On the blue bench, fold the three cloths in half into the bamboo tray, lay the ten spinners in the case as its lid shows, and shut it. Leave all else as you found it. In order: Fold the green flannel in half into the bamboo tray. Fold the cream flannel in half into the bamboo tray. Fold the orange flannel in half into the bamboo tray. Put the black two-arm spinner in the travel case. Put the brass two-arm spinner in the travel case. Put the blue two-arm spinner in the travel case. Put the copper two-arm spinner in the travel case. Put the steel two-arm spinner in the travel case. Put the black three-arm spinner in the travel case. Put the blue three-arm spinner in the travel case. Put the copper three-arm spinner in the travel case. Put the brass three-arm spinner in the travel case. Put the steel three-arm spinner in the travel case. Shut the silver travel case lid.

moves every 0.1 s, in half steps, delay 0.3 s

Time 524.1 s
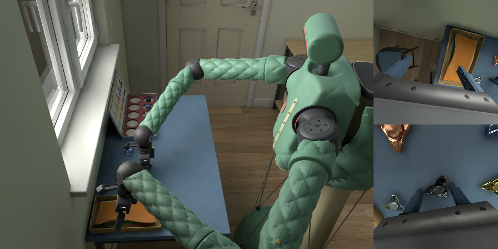C539 R461804536500600500490500599064e525720642 L449755432474597499495500600110e558702348

R502498500500500500491
hold
hold
R502498502500500502490
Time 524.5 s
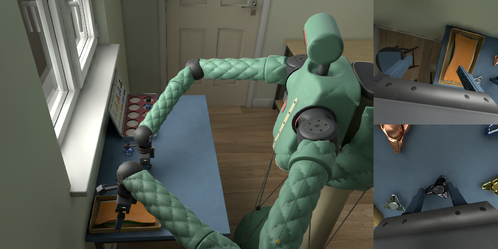C539 R461804536500600500490500599051e525720642 L449755432474597499495500600110e558702348

hold
R502498502500500500500
hold
hold
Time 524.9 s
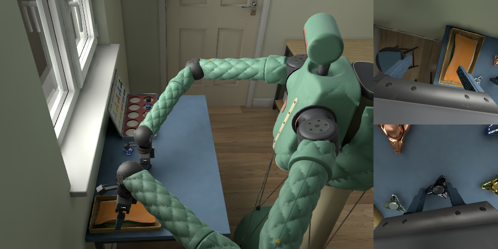C539 R461804536499600500490500599051e525720642 L449755432474597499495500600110e558702348

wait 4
R502492502
R502484502
R500472502
R500462504
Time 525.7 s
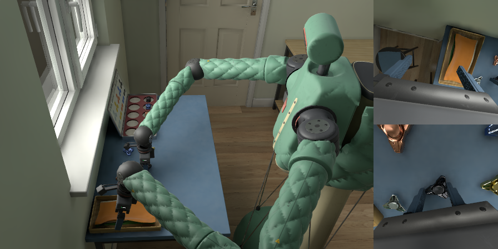C539 R461804536500600500490500599051e525720642 L449755432474597499495500600110e558702348

R500454512
R499452522500498500500
R495454538500496500500e505476520
R492462554500494500500e509480526
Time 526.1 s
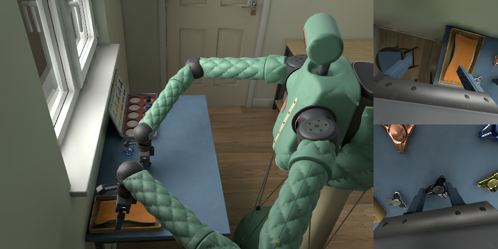C539 R461798536500600500490500599051e525716644 L449755432474597499495500600110e558702348

R489472572500494500500e517486537
R491484584500492500500e522492541
R489492592500492500500e528496547
R488494597500492500500e530496547
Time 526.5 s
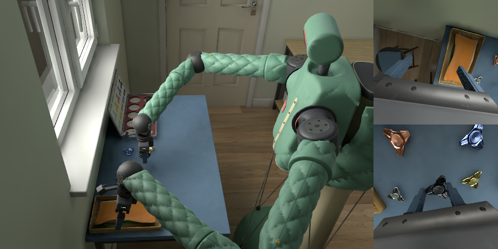C539 R459790545500600500486500599051e528711652 L449755432474597499495500600110e558701348

R488496599500490500500e530496545
R488496601500490500500e530496543
R490498600500490500500e529502539
R490496598500490500500e529498537
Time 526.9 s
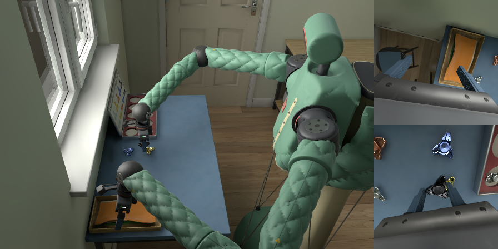C539 R456788565500600500480500598051e536709664 L449755432474597499495500600110e558702348

R490498598500492500500e527498533
R488498597500492500500e525498529
R488498603502490500500
R490496598502490500500
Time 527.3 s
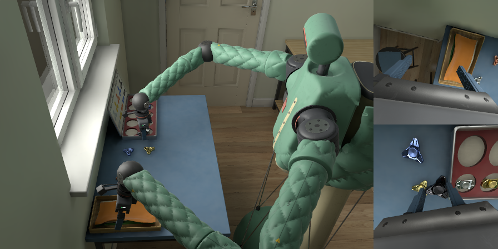C539 R454788586500600500473500596051e544707675 L449755432474597499495500600110e558702348

R490496596500492500500
R488496599500492500500e523500521
R488496599500490500500e521494519
R488496599500490502500e519498517
